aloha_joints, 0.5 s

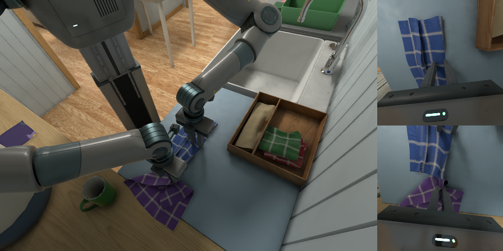R joints 70 20 -105 96 -111 70 -31, 533 -45 29, -1 1 -100, 92 39 0, 9. L joints 57 31 -94 111 55 -81 16, 460 107 14, 0 -1 -100, 92 38 0, 25. Torso joints 881. Base. Camera 802 -78 669, -54 25 -81, 55 83 -11
[0.990, 0.543, -1.639, 1.930, 0.964, -1.410, 0.276, 0.20, 1.230, 0.350, -1.836, 1.674, -1.944, 1.227, -0.540, 0.07, 0.881, 0.000, 0.000, 0.000]

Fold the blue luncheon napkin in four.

[0.986, 0.543, -1.644, 1.924, 0.959, -1.410, 0.277, 0.20, 1.237, 0.367, -1.837, 1.678, -1.943, 1.229, -0.551, 0.05, 0.880, 0.000, 0.000, 0.000]
